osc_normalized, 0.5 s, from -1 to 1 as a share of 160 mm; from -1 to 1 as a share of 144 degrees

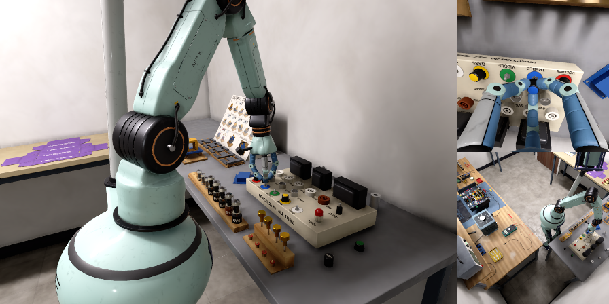R 357 156 92, 2 -8 -100, 44 90 -7, 15, tips 0 -14 146, 12 8 146, -15 9 146. Base. Camera -104 -574 493, 39 86 -33, 90 -43 -5

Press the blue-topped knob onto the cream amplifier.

[0.000, 0.002, -0.044, 0.000, 0.000, 0.000, 1.00, 0.000, 0.000, 0.000, 0.000, 0.000, 0.000, 0.000, 0.000, 0.000, 0.000, 0.000, 0.000]
